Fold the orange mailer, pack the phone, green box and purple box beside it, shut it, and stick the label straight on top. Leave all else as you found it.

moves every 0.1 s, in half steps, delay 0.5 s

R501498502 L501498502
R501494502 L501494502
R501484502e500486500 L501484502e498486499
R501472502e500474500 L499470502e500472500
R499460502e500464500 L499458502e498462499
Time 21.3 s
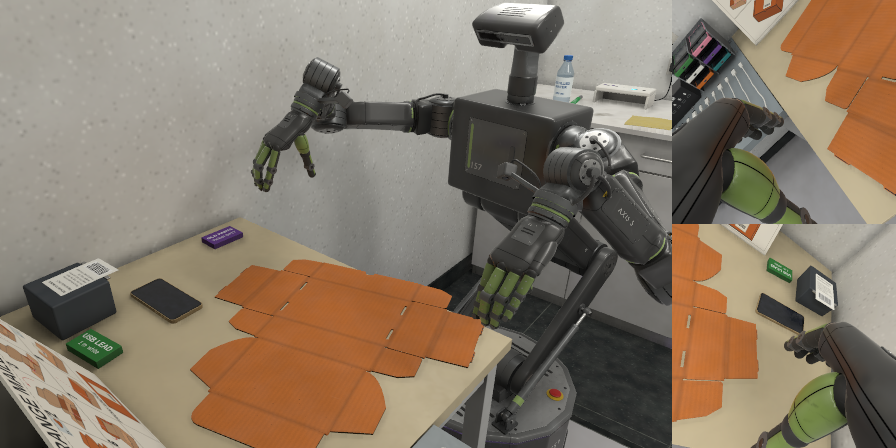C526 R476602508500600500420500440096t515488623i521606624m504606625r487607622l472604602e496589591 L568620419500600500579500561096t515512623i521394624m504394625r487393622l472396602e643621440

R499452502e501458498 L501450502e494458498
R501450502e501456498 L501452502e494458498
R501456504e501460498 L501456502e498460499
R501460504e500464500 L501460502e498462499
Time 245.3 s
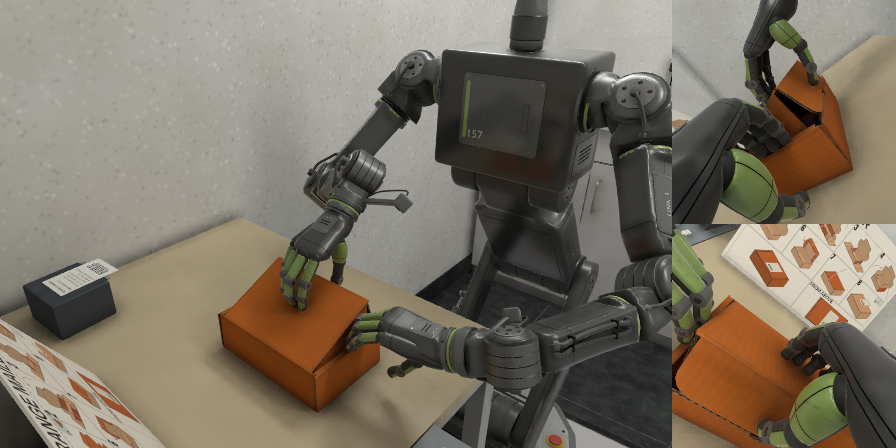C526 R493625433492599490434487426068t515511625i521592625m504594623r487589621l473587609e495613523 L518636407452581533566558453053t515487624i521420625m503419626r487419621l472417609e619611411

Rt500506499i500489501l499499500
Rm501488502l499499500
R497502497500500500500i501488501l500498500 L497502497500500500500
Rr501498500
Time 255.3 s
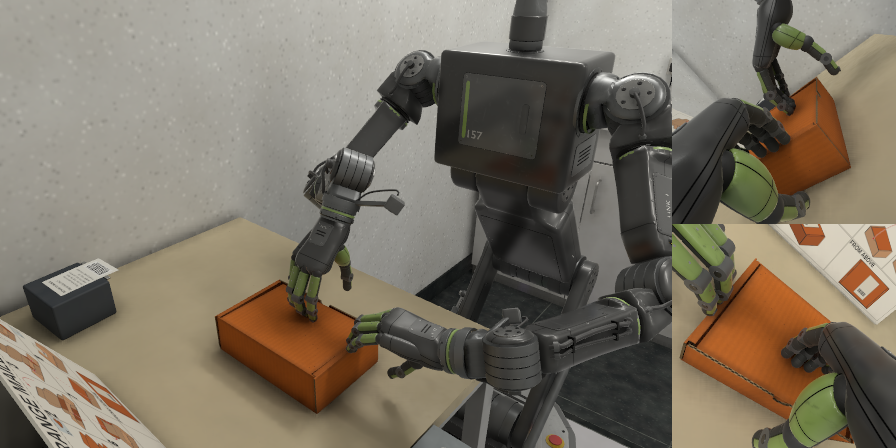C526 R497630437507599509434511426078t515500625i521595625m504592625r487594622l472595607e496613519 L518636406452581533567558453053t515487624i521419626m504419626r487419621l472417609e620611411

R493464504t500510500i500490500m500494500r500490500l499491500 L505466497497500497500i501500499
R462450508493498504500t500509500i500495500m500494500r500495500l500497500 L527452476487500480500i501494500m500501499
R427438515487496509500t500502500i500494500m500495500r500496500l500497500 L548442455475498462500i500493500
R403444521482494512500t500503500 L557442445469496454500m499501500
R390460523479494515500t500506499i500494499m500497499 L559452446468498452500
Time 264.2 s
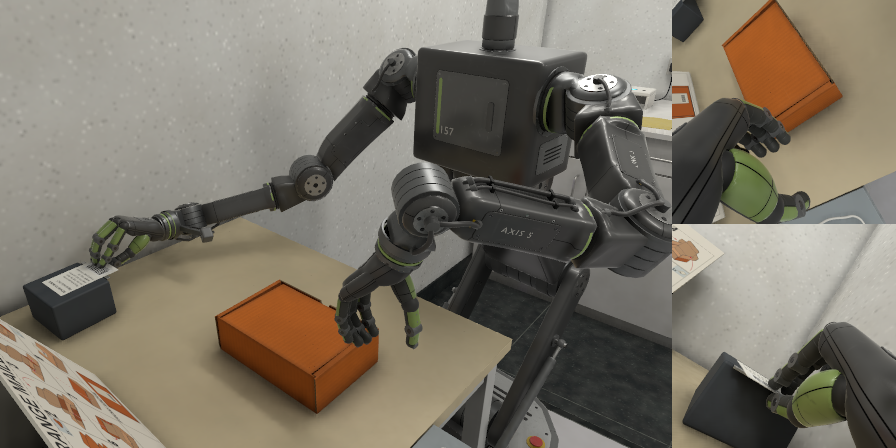C526 R385631473446550433469413461002t515535625i521551626m504553626r487550622l472553610e486614539 L520613390521596483575473439052t515487624i521420625m504420625r487419621l472417609e596578396

hold
hold
hold
hold
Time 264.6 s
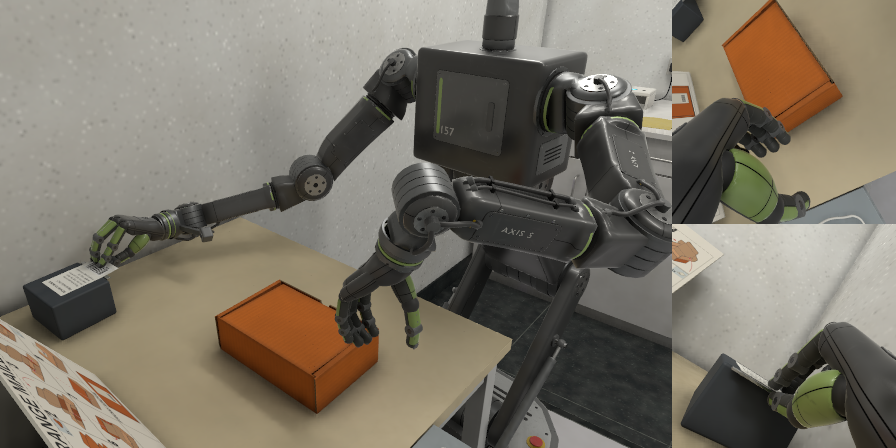C526 R385630473445550433469413461000t515539624i522552626m504552624r487550623l473549610e486613539 L520613390521596483575473439052t515487624i521420625m504420625r487419621l472417609e596578396

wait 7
R511496511
R519490522t502513495r501494497
R525482530t502513495r501496498
R526470532
R524460525
R522452517
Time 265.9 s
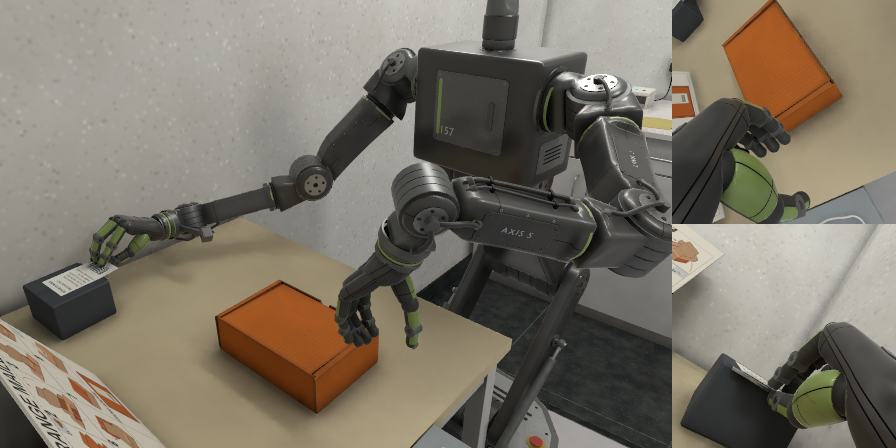C526 R385630474445550433469413461000t515540624i522552626m504553624r487550623l473549610e487614540 L520613390521596483575473439052t515487624i521420625m504420625r487419621l472417609e596578396

R525444509e503504551
R529436502t501511496m500496498e497496557
R533428493e487484561
R535428487e476470562
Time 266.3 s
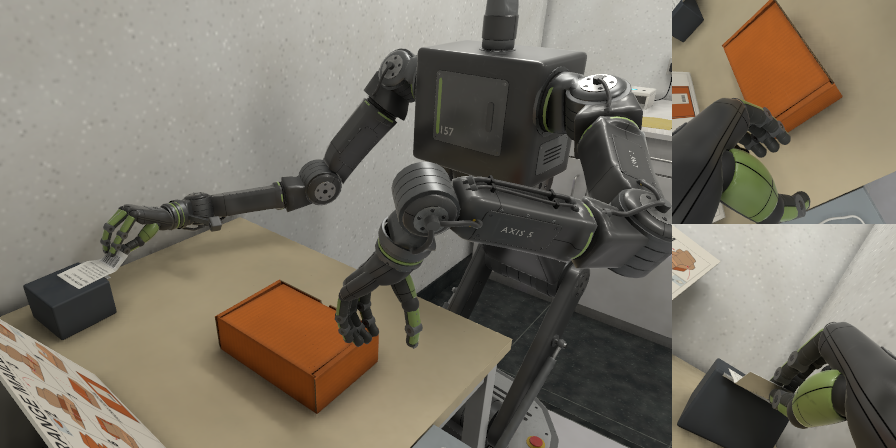C526 R391624480446550433468414461000t515541623i521551626m504554625r488546621l473549610e492620549 L520613391521596483575473439052t515487624i521420625m504420625r487419621l472417609e596578396

R524454490498500501500e481476538
R509484496e493492510
Re499502496
R502496501
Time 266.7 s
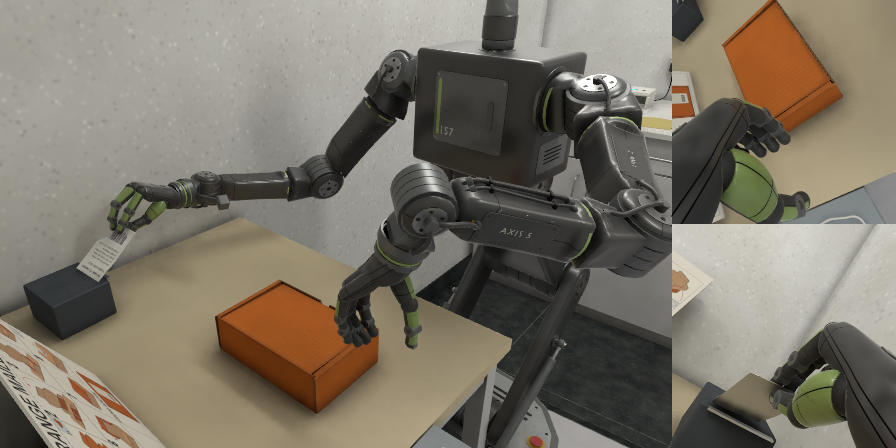C526 R396612480446551433468414461000t515541623i521551626m504553625r488546621l473549610e491619562 L520613391521596483575473439052t515487624i521420625m504420625r487419621l472417609e596578396

hold
Re502504492
Re511516474
R502496501e523526455
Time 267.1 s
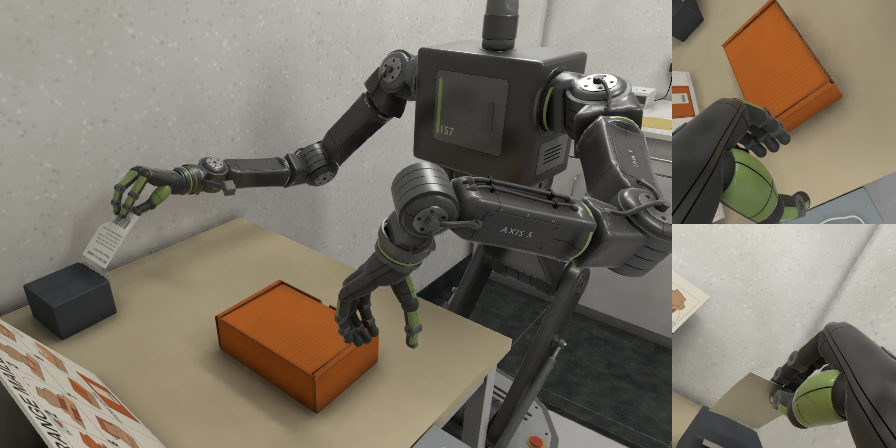C526 R399606478445550433469413461000t515541623i521551626m504553625r488546621l473549610e489616568 L520613391521596483575473439052t515487624i521420625m504420625r487419621l472417609e596578396

Re527530439
Re530528431
Re529522427
Re525514424
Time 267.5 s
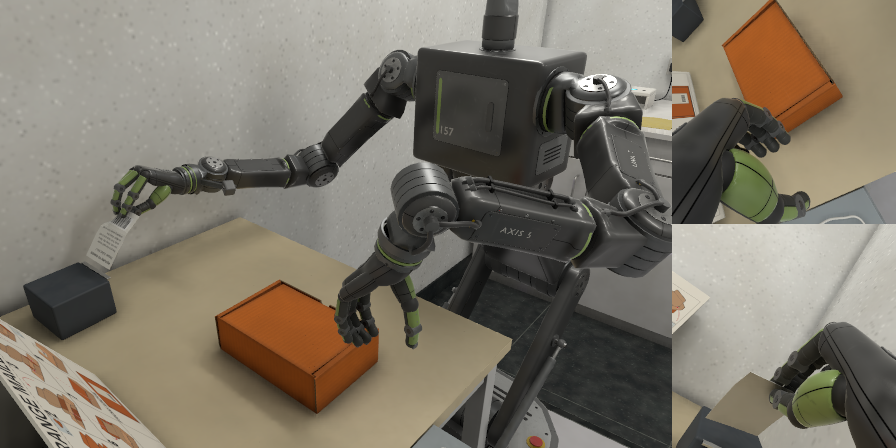C526 R399606479445550433469413461000t515541623i521551626m504553625r488546621l473549610e490618566 L520613391521596483575473439052t515487624i521420625m504420625r487419621l472417609e596578396

R501498502e524506422
Re520498420
Re518490420
R502498501e514484421
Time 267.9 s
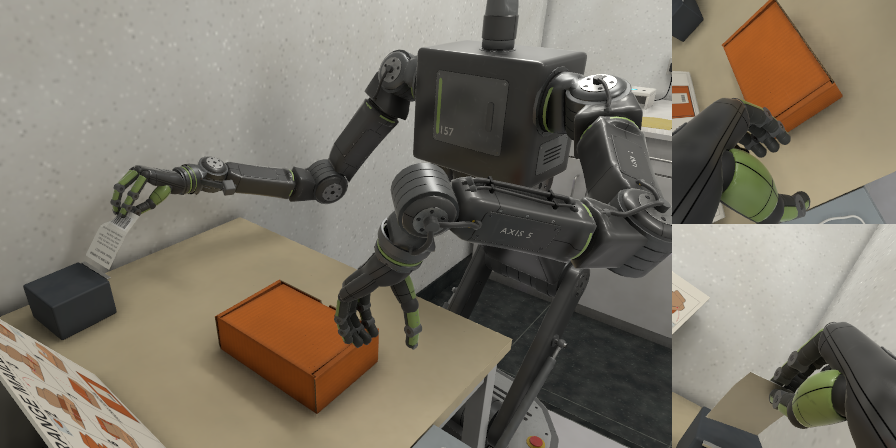C526 R399606478445550432469413461000t515541623i521551626m504553625r488546621l473549610e497624551 L520613390521596483575473439052t515487624i521420625m504420625r487419621l472417609e596578396

Re511478422
Re506470425
Re503464428
R501498502502500499500e500458434
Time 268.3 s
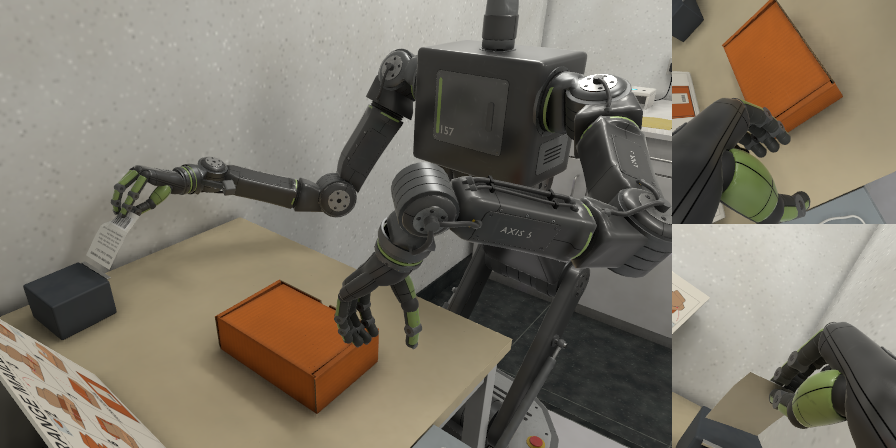C526 R399606478445549432469413462000t515541623i521551626m504553625r488546621l473549610e501624534 L520613390521596483575473439052t515487624i521420625m504420625r487419621l472417609e596578396

Re496454439
Re493448442
R502498501e495458459
R502498499t501510496m501495497e497480482
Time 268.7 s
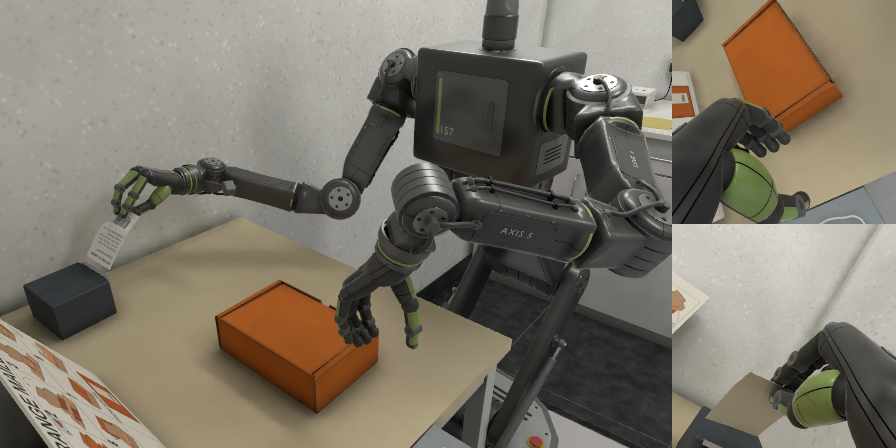C526 R399606478445549432469413462000t515541623i521551626m504553625r488546621l473549610e503618517 L520613390521596483575473439052t515487624i521420625m504420625r487419621l472417609e596578396

Re497494497
hold
hold
hold
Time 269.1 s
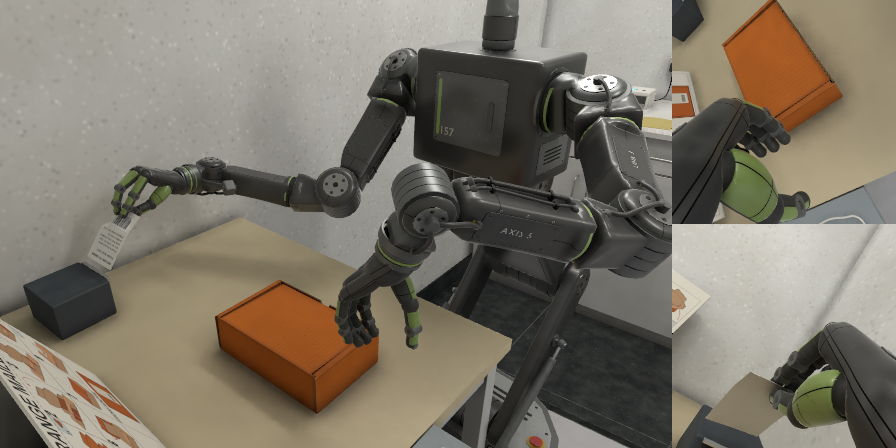C526 R399606478445550433469413461000t515541623i521551626m504553625r488546621l473549610e502608506 L520613390521596483575473439052t515487624i521420625m504420625r487419621l472417609e596578396

Re501518517
R501496504e503540540
Re501548554
Re500544560
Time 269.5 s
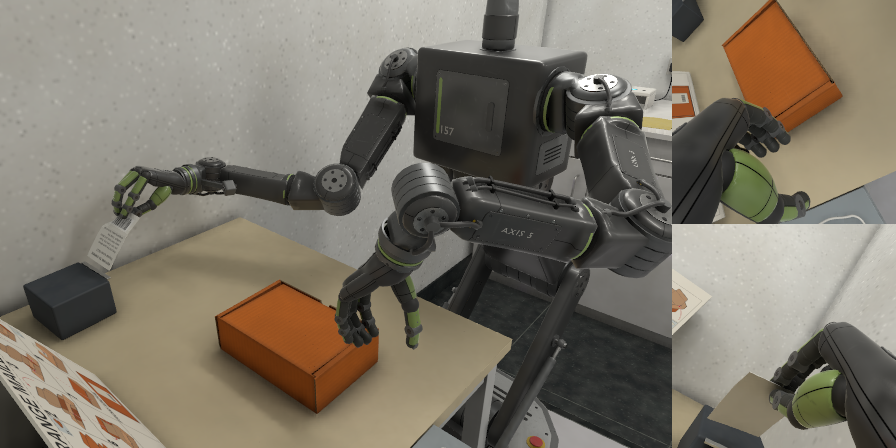C526 R399606478446550433469413461000t515541623i521550626m504553624r488546621l473549610e502607505 L520613390521596483575473439052t515487624i521420625m504420625r487419621l472417609e596578396

Re497538563
Re494534565
R502498501e491528568
Re488522572
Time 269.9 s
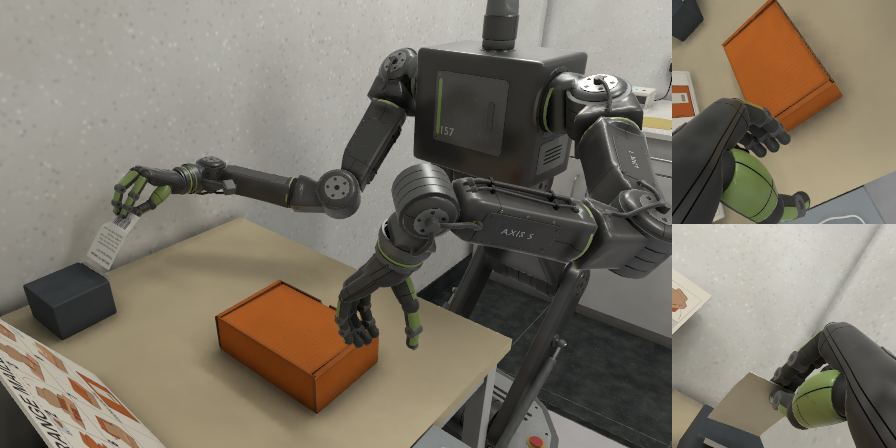C526 R399606478446551433468414460000t515541623i521550626m504553624r488546621l473549610e503614512 L520613390521596483575473439052t515487624i521420625m504420625r487419621l472417609e596579396

R501496502498500501500e486516573
Re482510574
Re478502573
Re476496572
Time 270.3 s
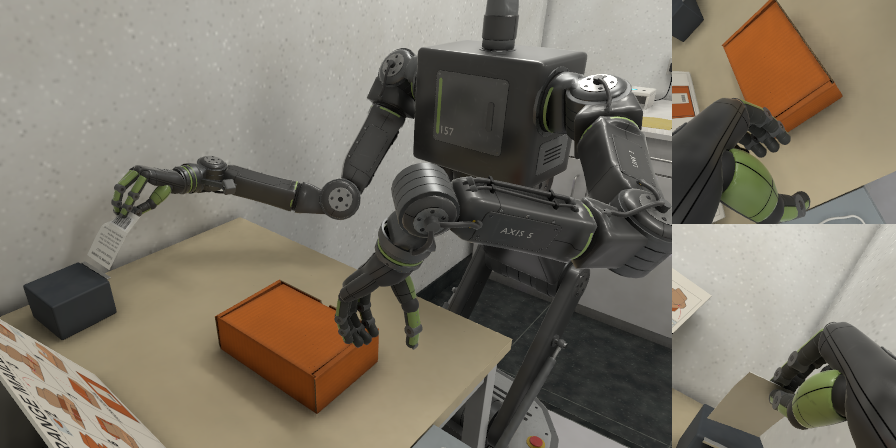C526 R399606478446551433468414460000t515541623i521550626m504553624r488546621l473549610e502622527 L520613390521596483575473439052t515487624i521420625m504420625r487419621l472417609e596578396

R502496501e474490570
Re471482567
Re470476562
Re471472558
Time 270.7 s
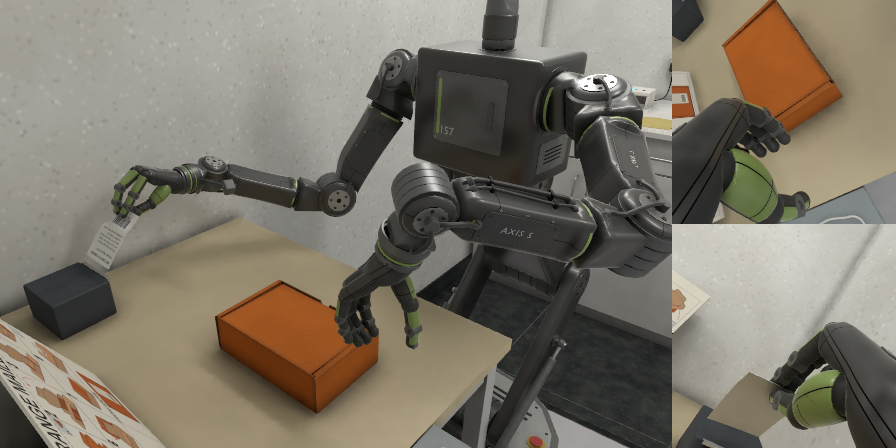C526 R399606478446550433468414461000t515541623i521550626m504553624r488546621l473549610e499625544 L520613390521596483575473439052t515487624i521420625m504420625r487419621l472417609e596578396

Re471470550
Re474470541
R508496494e479474531 L499498502
R535492470497500503500e481474530 L493500502
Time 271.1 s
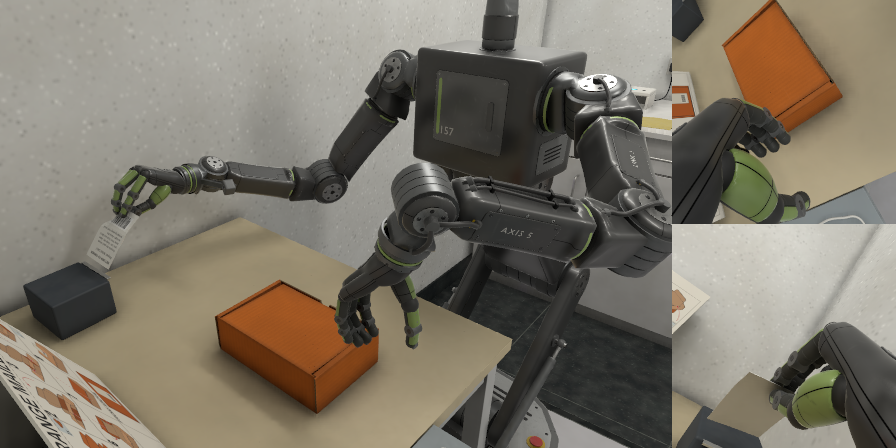C526 R399606478445550433468413461000t515541623i521550626m504553624r488546621l473549610e493621559 L520613391521596483575473439052t515487624i521420625m504420625r487419621l472417609e596578396

R567486446495502505500e474462532 L489502503
R580486435493502504500e471462521 L484502504
R582488438493502504500e482480499 L484502506
R585492441495502503500 L484502504500498500500
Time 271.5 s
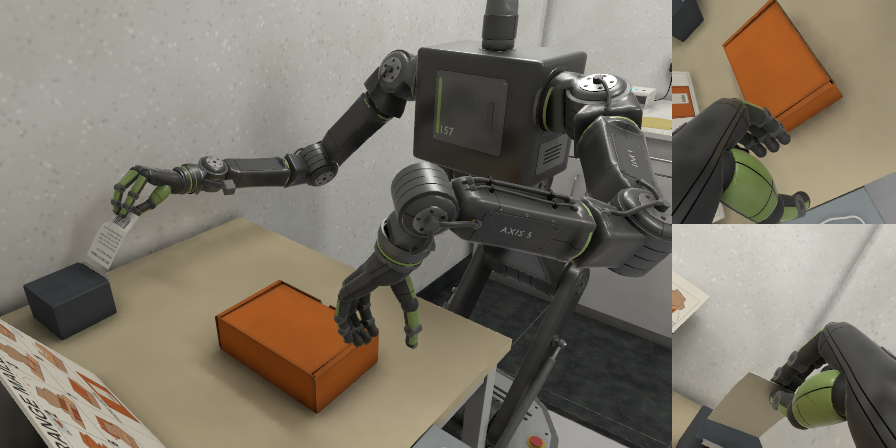C526 R399606478445550433468413461000t515541623i521550626m504553624r488546621l473549610e488615570 L519613391521596483575473439052t515487624i521420625m504420625r487419621l472417609e595578396

R588494444496502501500 L484500504
R591496451498502499500 L484502506
R591498455500502500500 L484502504499500502500
R593500457501502498500 L484502506
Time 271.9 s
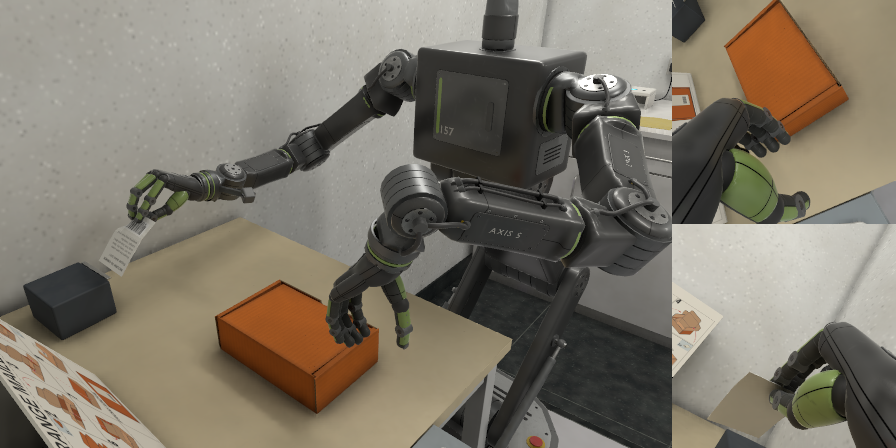C526 R416604464442544432471410466000t515541623i521550626m504553624r488546621l473549610e483608574 L515614392521596483575473439052t515487624i521420625m504420625r487419621l472417609e592579397

R594500460503504497500 L484502504
R594500462503504497500 L491500504
R594502462
R594502460501502496500
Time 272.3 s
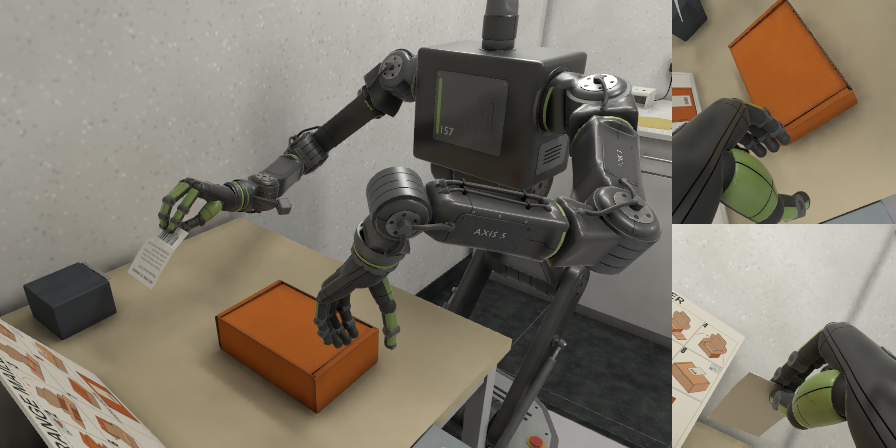C526 R433604453441544432470410468000t515541623i521550626m504553624r488546621l473549610e483610569 L512615392521596484575474440052t515487624i521420625m504420625r487419621l472417609e588578398

R594500460503504497500
R594500460503504497500
R592502461 L502498501
R592502461501502498500
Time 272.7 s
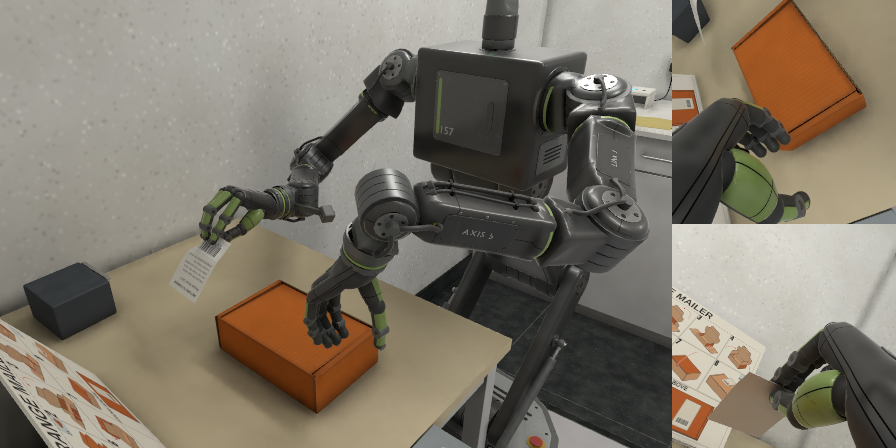C526 R454605444440546434467411468000t515541623i521550626m504553624r488546621l473549610e487616560 L509616393520597484575474440052t515487624i521420625m504420625r487419621l472417609e586578399

R587502464503502497500
R553500480
R518498495t502511497m500496498
L499498504500498500500
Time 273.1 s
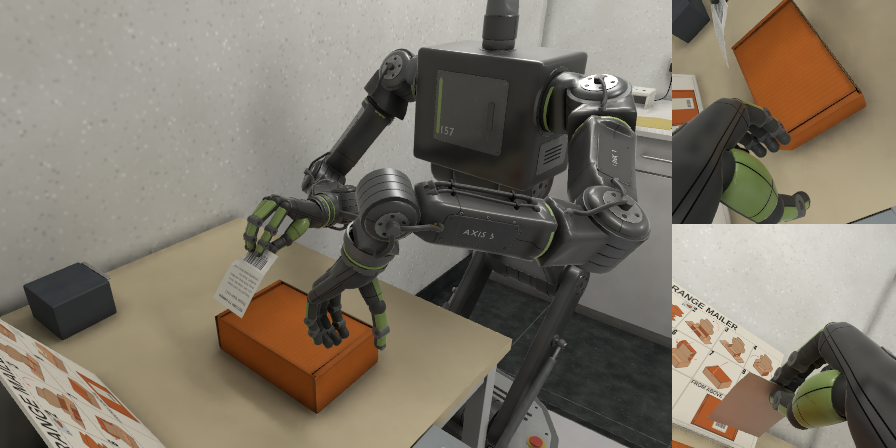C526 R474605435440548436464413467000t515541623i521550626m504553624r488546621l473549610e496623547 L510616393520597484575474440052t515487624i521420625m504420625r487419621l472417609e586578399

hold
hold
hold
hold
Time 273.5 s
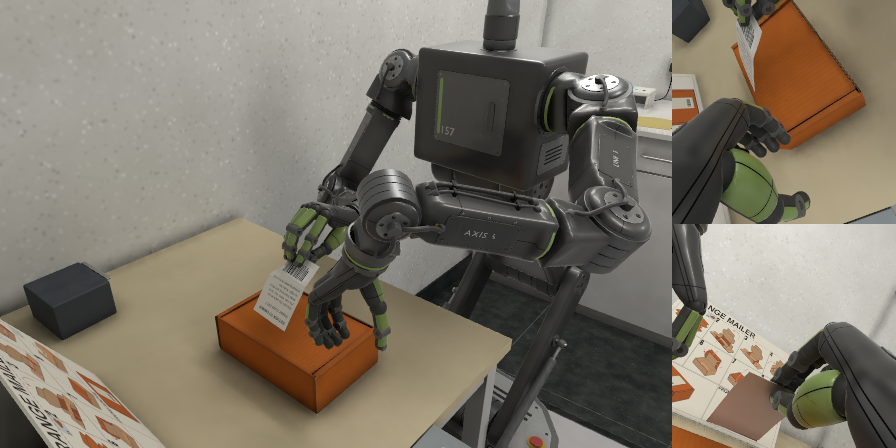C526 R487606429440550438463413466000t515540623i521550626m504553624r488546621l473549610e503626538 L510616392520597484575474440052t515487624i521420625m504420625r487419621l472417609e586578399

R499498502 L501496502
R497500503
hold
hold
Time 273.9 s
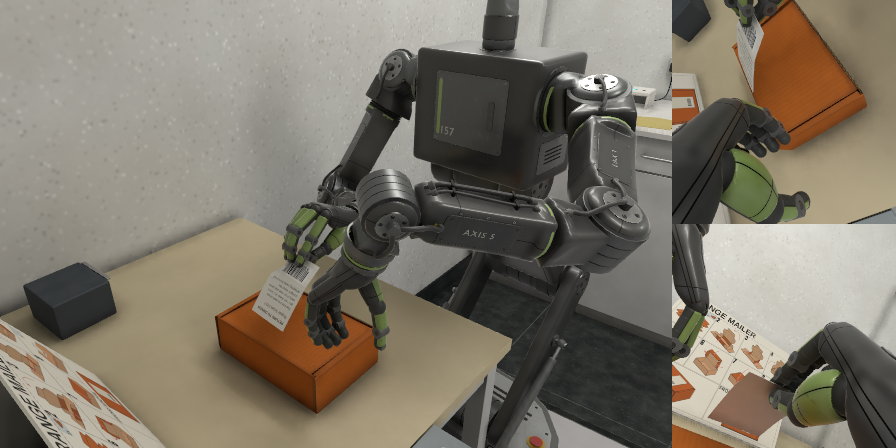C526 R487606429440550438463414466000t515541624i521551626m504553624r488546621l473549610e503626538 L509616393520597484576474440052t515487624i521420625m504420625r487419621l472417609e586578399

hold
R499508502497496497500 L496498507
R498520501493494494500 L489500511
R495526503493494494500 L486502515
R497526503495494495500 L486502515
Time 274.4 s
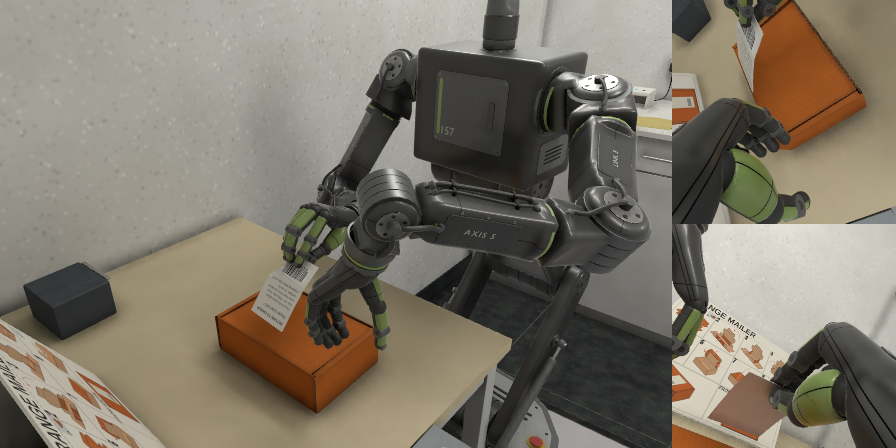C526 R486606429440550438463414466000t515541624i521551626m504553624r488546621l473549610e502626539 L510616393520597484576474440052t515487624i521420625m504420625r487419621l472417609e586578399

R500526506 L487502515
R504522507 L488502513
R507520510 L488502513
R511522513 L488502513
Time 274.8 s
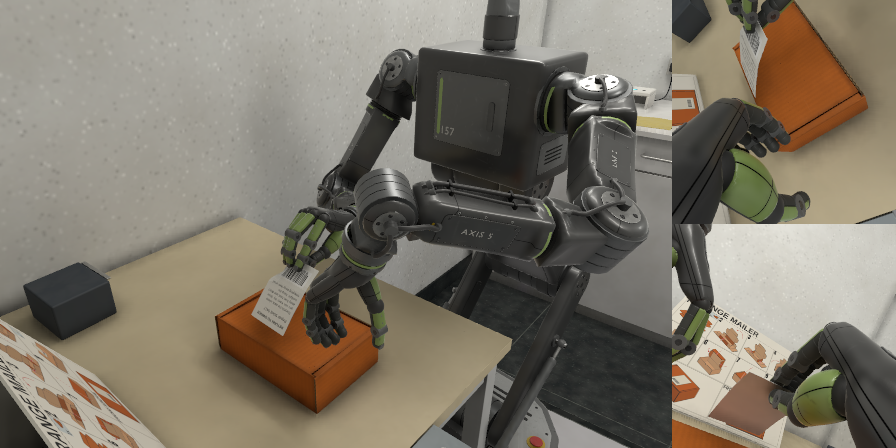C526 R486609429443550434461414468000t515541624i521551626m504553624r488546621l473549610e502627541 L508616394520597484576474440052t515487624i521420625m504420625r487419621l472417609e584579400

R511520513 L488502513
R511520513 L488502513
R511522513 L486504515
R511522513 L486504515
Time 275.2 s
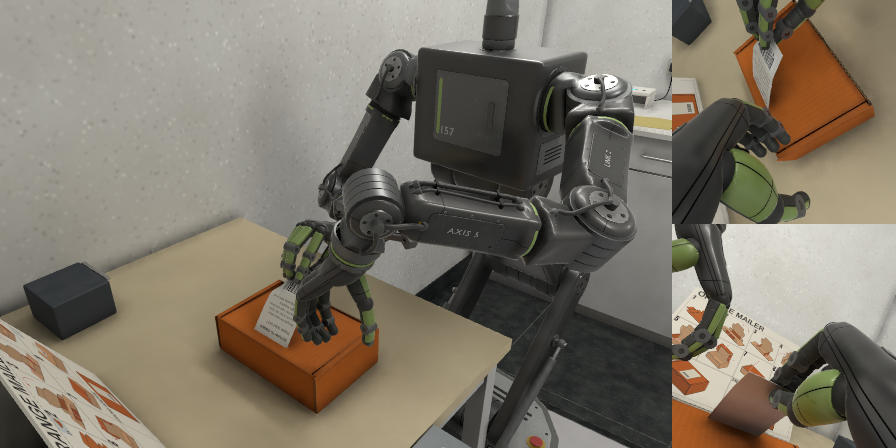C526 R486615430446550433460414468000t515541624i521551626m504553624r488546621l473549610e504628544 L505617396521597484576474440052t515487624i521420625m504420625r487419621l472417609e582579401

R509520513 L488502513
R509520513 L490500512
R506512508 L493500509
hold
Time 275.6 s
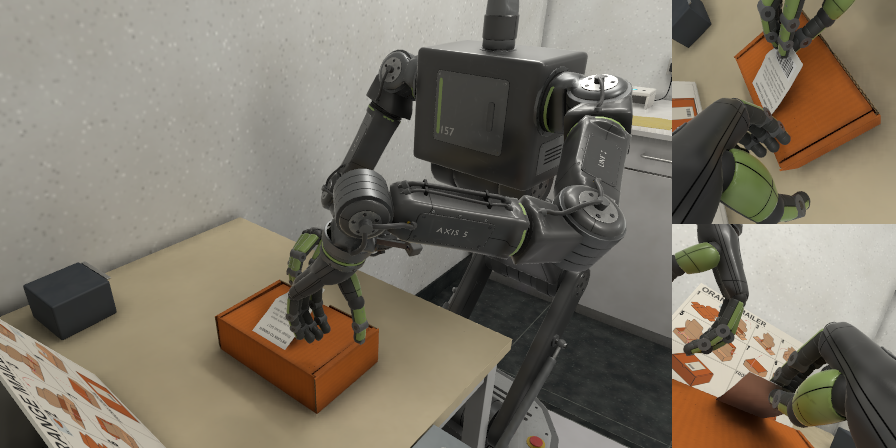C526 R488620433446550433460414468000t515541624i521551626m504553624r488546621l473549610e506629548 L502618399521597484576474440052t515487624i521420625m504420625r487419621l472417609e579579402

hold
hold
L476504527
L451510551
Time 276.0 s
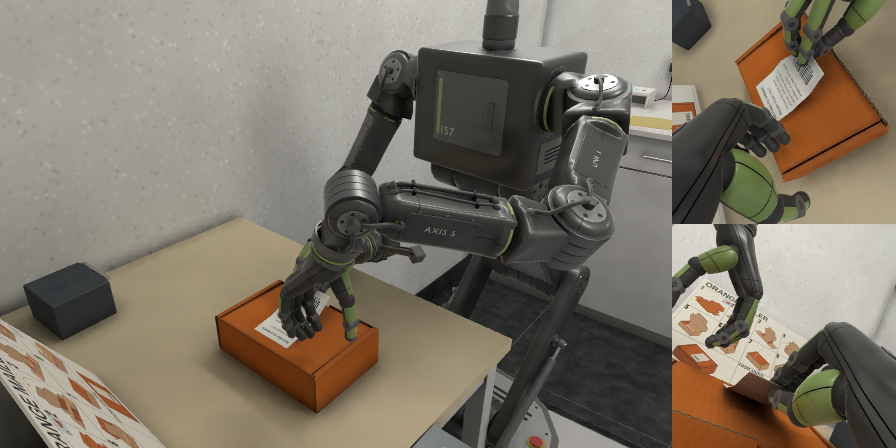C526 R490625435446550433460414468000t515541624i521551626m504553624r488546621l473549610e507630550 L499619401521597484576474440052t515487624i521420625m504420625r487419621l472417609e577580404

L443514557
L451520549499500502500
L466524534
L480526519
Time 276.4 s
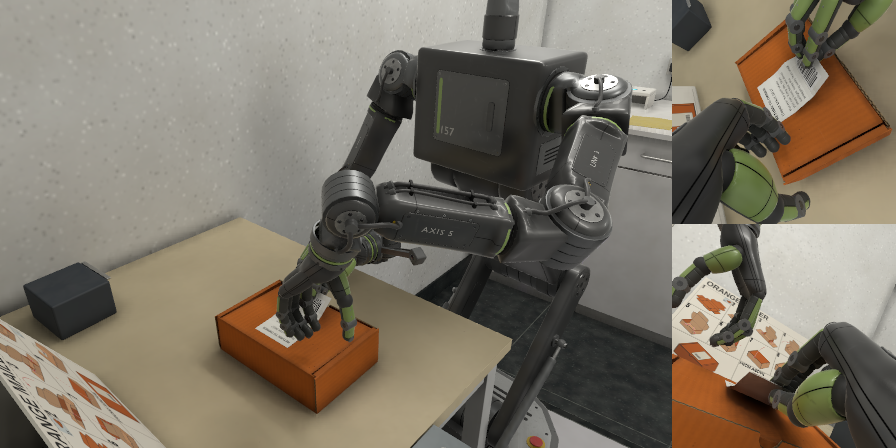C526 R490625435446550433460414468000t515541624i521551626m504553624r488546621l473549610e507630550 L497620403520597484576474440052t515487624i521420625m504420625r487419621l472417609e575580405

L491522510
L499518504
L502510501
hold
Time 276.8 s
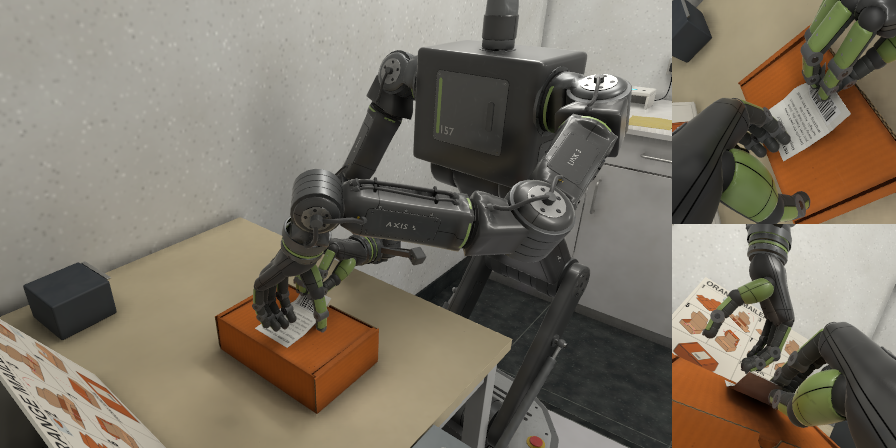C526 R490625435446550433460414468000t515541624i521551626m504553624r488546621l473549610e507630550 L487624413520597484576474440052t515487624i521420625m504420625r487419621l472417609e566581412

L504502501
hold
Rt502511496i499492497 Lm501499500
L502504501i501499501
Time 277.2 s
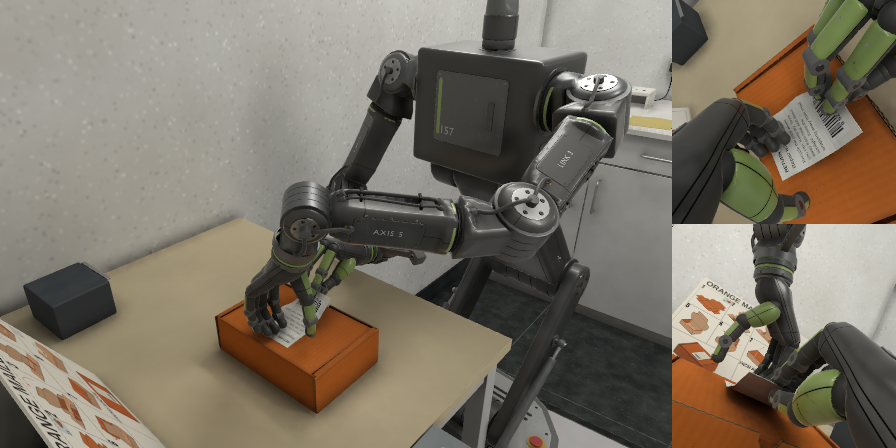C526 R490625435446550433460414468000t515541624i521551626m504553624r488546621l473549610e507630550 L485628415520597484576475440052t515487624i521420625m504420625r487419621l472417609e565583413

L502508501
L504508501
hold
Li500497500m500498500
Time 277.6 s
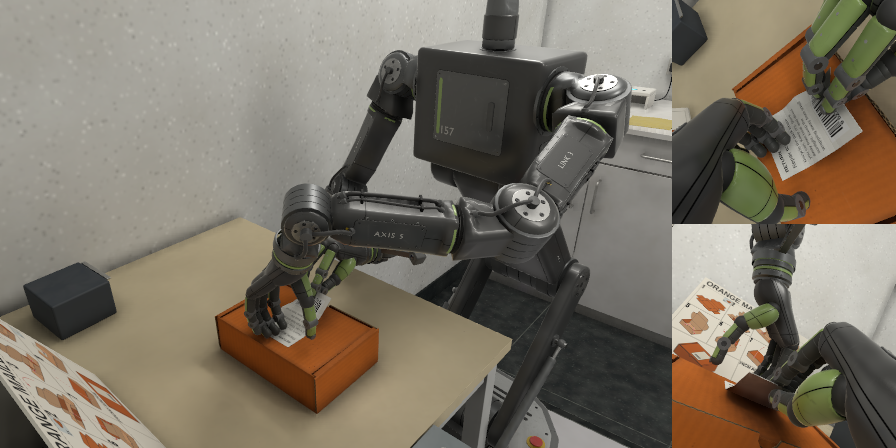C526 R490625435446550433460414468000t515541624i521551626m504553624r488546621l473549610e507630550 L485629415520597484576475440052t515487624i521420625m504420625r487419621l472417609e565583413

Li500496500
Rt501508497i499494498m500497499
R500496500t500503499i500498499m500499499 Li500495501m499498501
R498494499t500499500i500501500m500501500r500501500l500501500
